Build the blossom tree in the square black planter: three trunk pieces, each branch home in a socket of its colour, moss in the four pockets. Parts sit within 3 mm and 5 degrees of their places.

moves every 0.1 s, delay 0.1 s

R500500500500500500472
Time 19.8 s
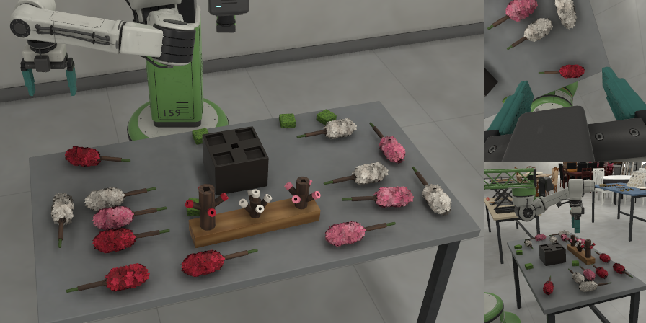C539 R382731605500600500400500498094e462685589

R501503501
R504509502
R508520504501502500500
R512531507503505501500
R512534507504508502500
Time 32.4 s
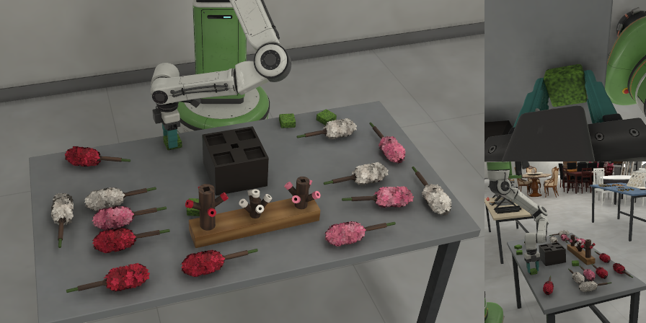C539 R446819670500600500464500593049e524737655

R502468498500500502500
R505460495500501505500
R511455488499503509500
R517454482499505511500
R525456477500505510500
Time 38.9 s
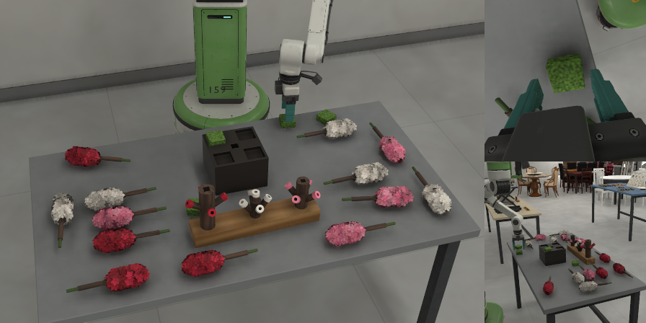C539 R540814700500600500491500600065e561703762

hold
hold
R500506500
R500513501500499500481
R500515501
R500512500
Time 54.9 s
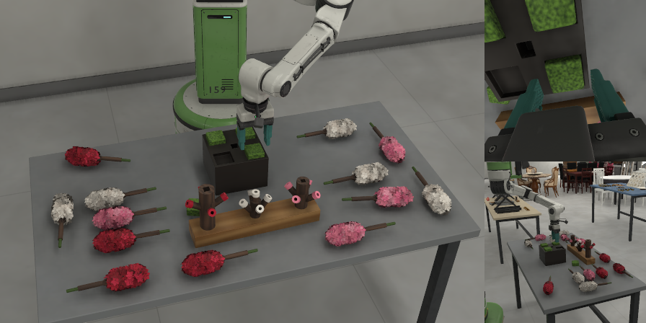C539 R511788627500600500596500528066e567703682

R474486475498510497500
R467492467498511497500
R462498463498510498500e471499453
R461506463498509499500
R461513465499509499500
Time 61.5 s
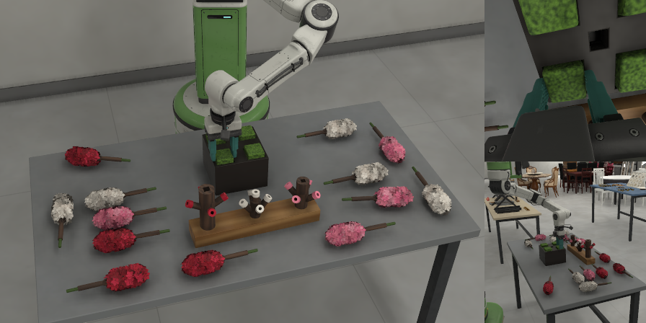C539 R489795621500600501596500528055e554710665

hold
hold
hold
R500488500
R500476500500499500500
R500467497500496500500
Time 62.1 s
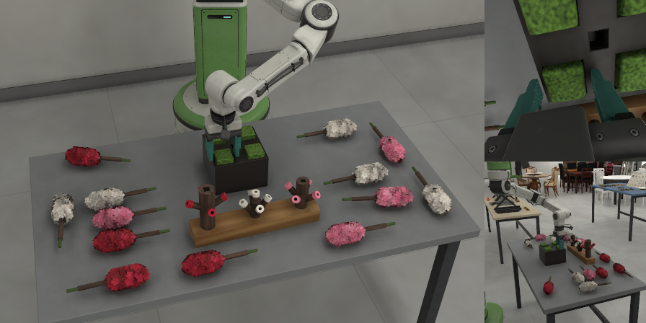C539 R489793621500600501596500528066e555710665

R499464492500493500496
R497463482500487500500
R495465472500483500500
R493468461500480500500
R492471453500480500500e480486471
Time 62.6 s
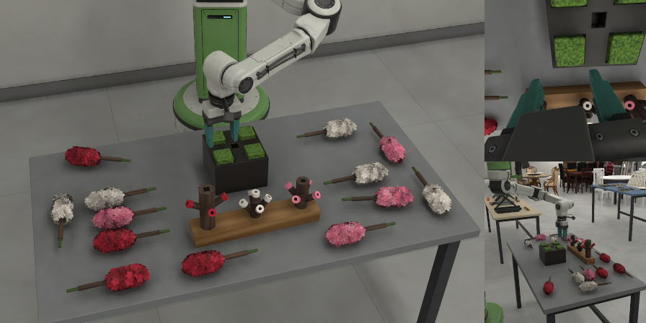C539 R488775614499600500590500544062e555702661

R490479448500480500500e474489468
R490487445500480500500e470493468
R489498444500480499500e465500469
R489508445499480499500e462505471
R489516453499481500500e464507476
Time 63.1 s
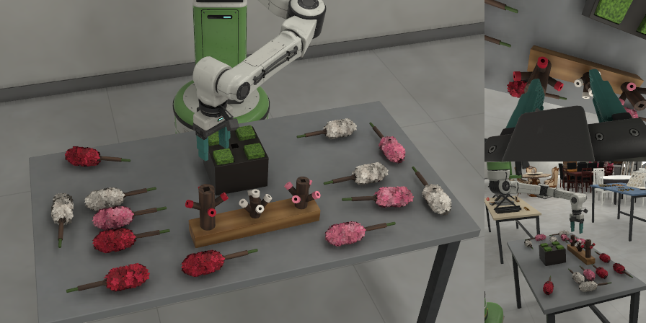C539 R483766587500600501568499573062e541698645

R492520462499483500500
R496518476499487499500
R498514488499492499500
R500508496
R501503499499499500500
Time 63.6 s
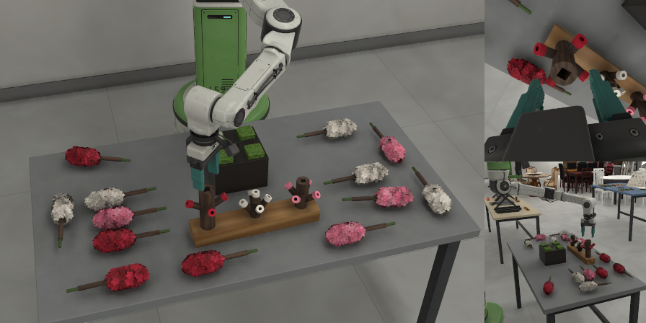C539 R479774570500600501546499589062e526702636

hold
R500500501
hold
R500506500
R500516500
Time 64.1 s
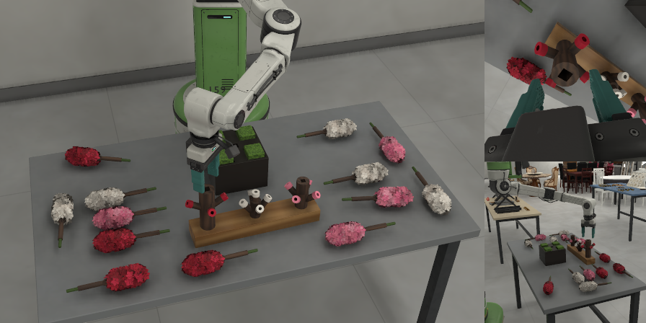C539 R479775570500600500546500589062e527702637

R500525500
R500526500
R500522500500500500471
R499517500
R500511501
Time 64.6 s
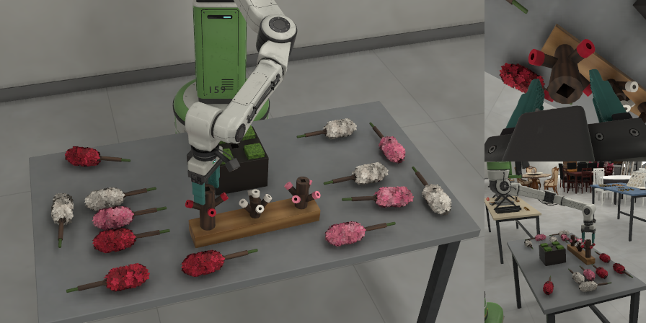C539 R480786570500600500546500589062e524708637

R500505501
hold
hold
hold
hold
R500491500
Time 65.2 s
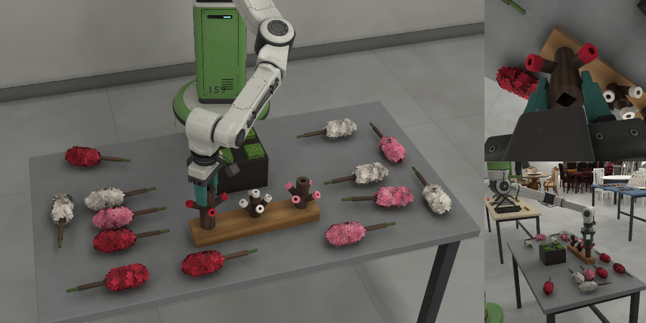C539 R480789570500600500546500589042e523710637

R500481500e505488498
R500471500e507483497
R500467501e508482498
R500463503e511480500
R502459507
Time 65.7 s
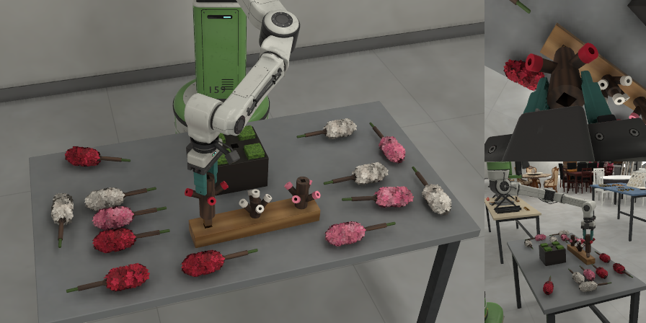C539 R480777570500600500546500589042e526704637

R505458516
R508458526
R511462536
R512467542e533485522
R513473547e533486525
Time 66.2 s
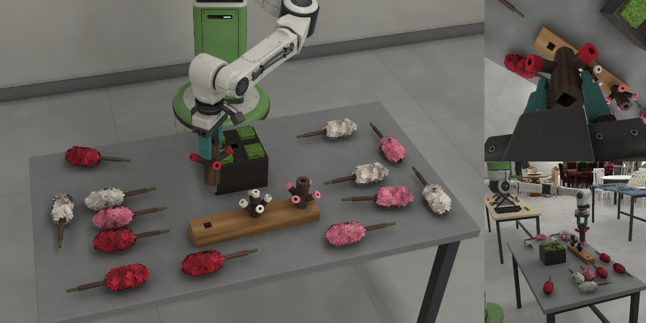C539 R483757583500600499546500589042e538694642

R514478550501501499500e532488527
R515484553502501498500e529495528
R515489554502501498500e527502530
R515495555502501498500e526503532
R515502555502501498500
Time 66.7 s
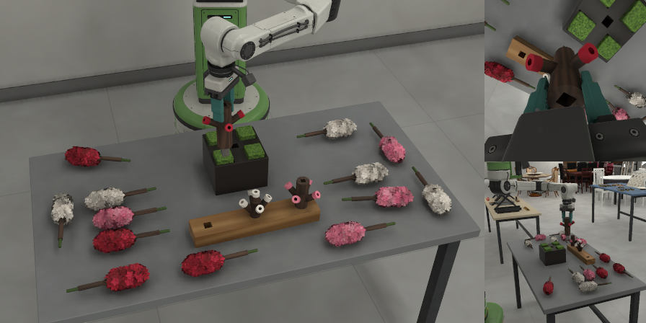C539 R491748609503600501547498588042e554690656

R513511553502501499500
R511519549501501500500
R507522538499501502500
R504521527498501504500
R502517515
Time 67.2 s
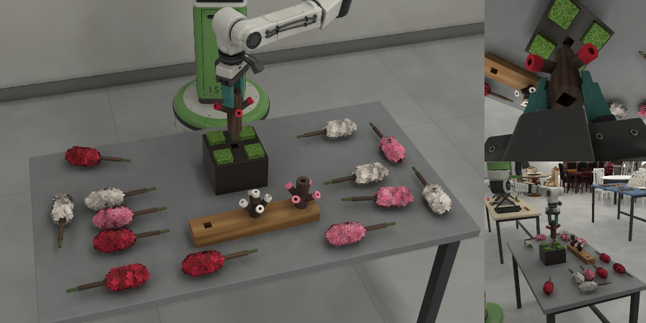C539 R496756633502600501548498588042e565696674

R501513506500500502500
R500507502
hold
R500500500
hold
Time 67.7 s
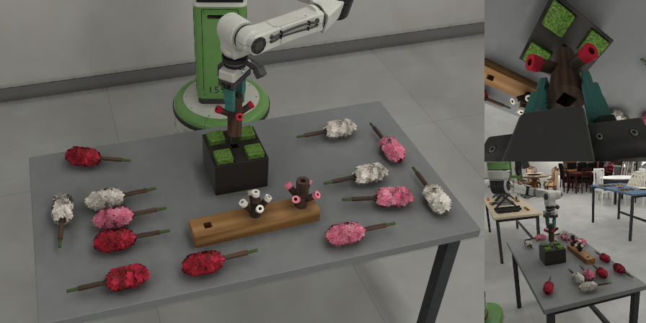C539 R497760635500600500549500587042e567701680

hold
hold
R500503500
R500507501500499499500
R500509501
R500509500
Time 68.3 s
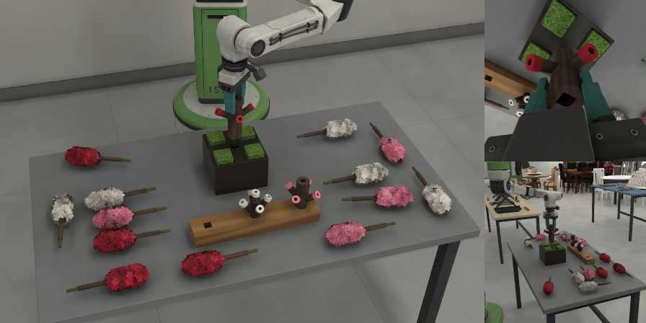C539 R497763636501600500548499588042e566701680

R500512500
R500515500e499504500
R500520500
R500523500
R500522500
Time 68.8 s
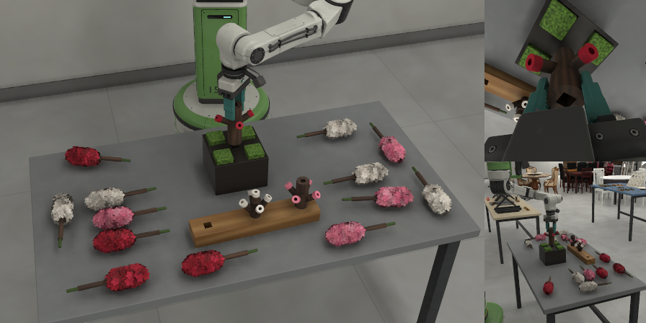C539 R497769635501600500548500588042e566703680

R500518501
R500513501
hold
hold
R500504500501500500520
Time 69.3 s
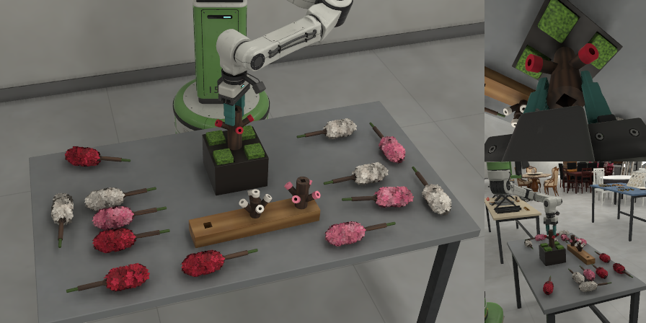C539 R497772635501600500548500588042e565706681

R500500500
R500499500500500500500
hold
hold
hold
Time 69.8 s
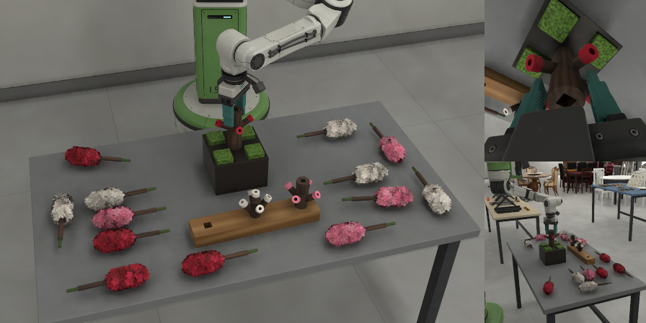C539 R497772635501600500548500588060e565706681

hold
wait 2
R500485500
R500471500
R502465499
R504468496500499500494
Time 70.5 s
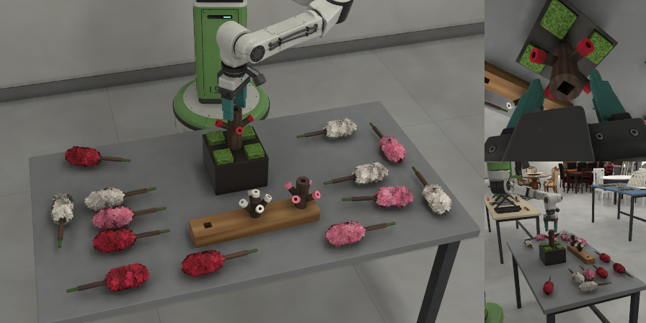C539 R497765635501600500548500588062e566703680

R510474490501495500500
R517481484501491500500
R528489476501487499500
R535495470501484499500
R539503465501483499500
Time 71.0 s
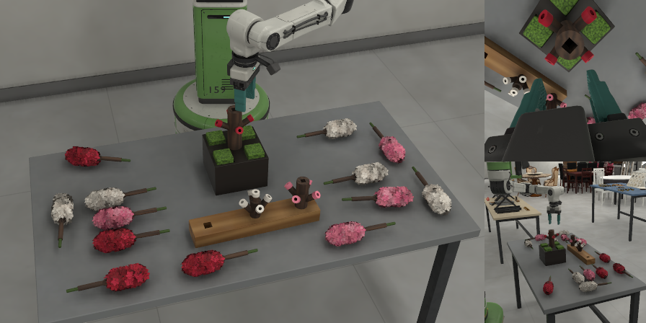C539 R508754625501600502531498595056e568696681

R540509464501484499500e500500499
R539516465500484499500e498504497
R537521466500483499500e496507494
R534527467499483500500e494511492
R532531467499483500500
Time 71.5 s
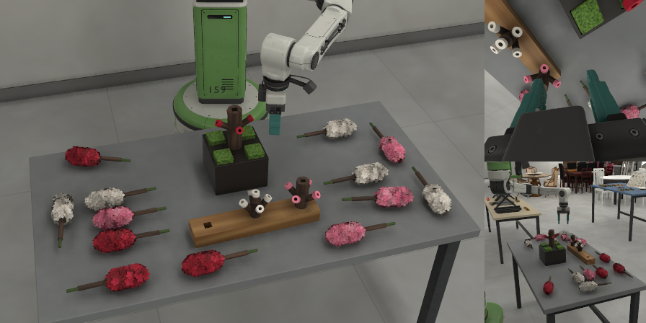C539 R526761609501600504505496600056e567697679

R530534469499484499500
R528536470498484499500
R525536473498485500500
R521534477497486500500
R514527484498491500500
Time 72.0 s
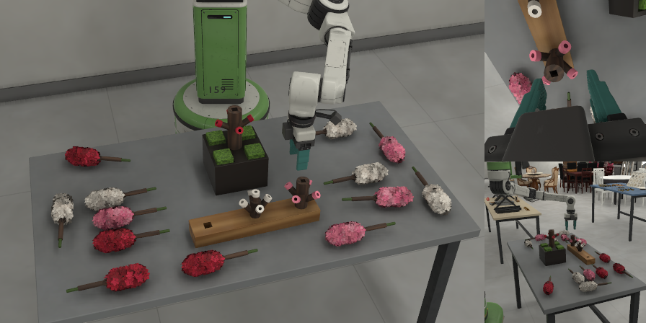C539 R542781593500600502474498596056e560708671

R507519492498495500500
R502510497
hold
R499500500500500499500
hold
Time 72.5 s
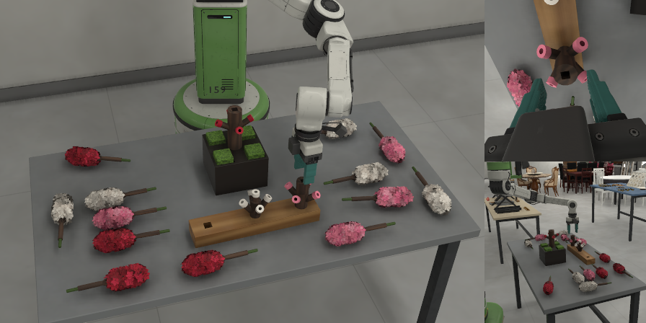C539 R544786590500600500469500595056e558711670

hold
R500510500
R500520500e496506498
R499524500
R500521500499500500471
